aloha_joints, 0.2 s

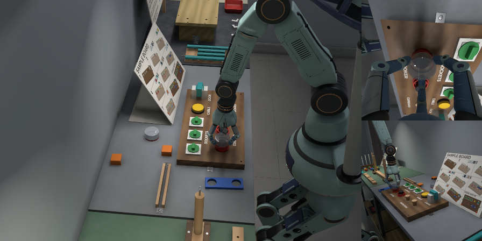R joints 6 22 136 4 14 16, 308 -35 826, 0 0 -100, 90 -45 0, 51, tips 0 -33 146, 29 18 146, -28 17 146. Torso joints 258. Base. Camera 331 1241 1982, 8 -76 -64, -99 -11 0
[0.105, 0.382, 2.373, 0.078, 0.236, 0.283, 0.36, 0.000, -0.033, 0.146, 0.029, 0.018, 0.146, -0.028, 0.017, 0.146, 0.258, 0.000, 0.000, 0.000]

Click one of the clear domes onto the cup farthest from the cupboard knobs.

[0.102, 0.390, 2.375, 0.080, 0.226, 0.282, 0.25, 0.000, -0.006, 0.135, -0.004, -0.003, 0.128, 0.004, 0.000, 0.129, 0.258, 0.000, 0.000, 0.000]
